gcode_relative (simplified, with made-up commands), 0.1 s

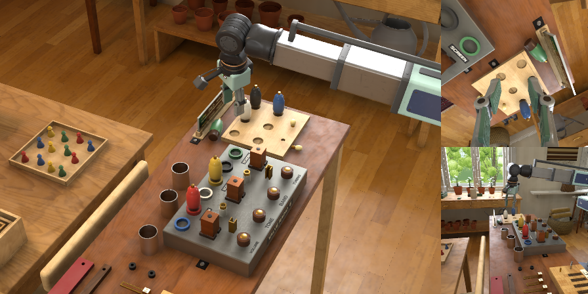R 757 57 150, 8 -14 -99, 86 -48 14, 40. Base. Camera 132 1300 1204, 36 -67 -65, -89 -46 -1

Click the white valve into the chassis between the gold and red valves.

G91 G1 X3.3 Y-21.6 Z-4.0 A1.7 B0.7 C-2.9 S40.4
